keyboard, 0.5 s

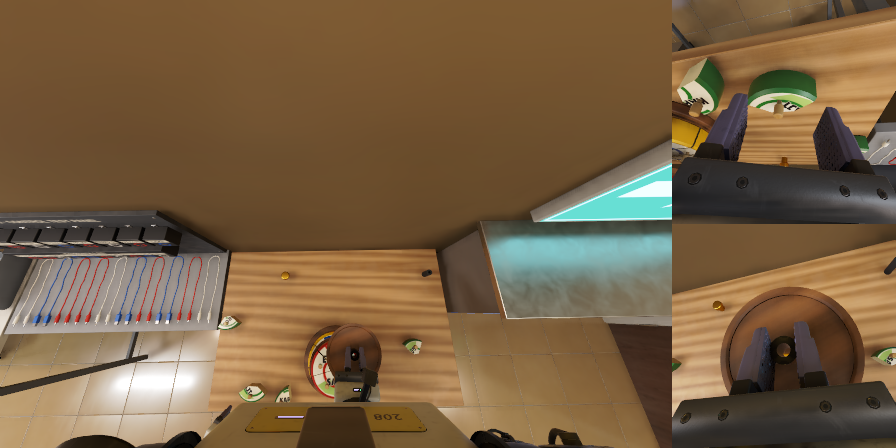R 47 641 -104, 3 62 79, 100 0 -3, 22. L -325 916 -329, 12 95 29, -93 0 38, 64. Base. Head 0 69. Camera 1878, 0 93 36, 100 0 0

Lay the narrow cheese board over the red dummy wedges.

R> a40 f7 s62 q2 x22
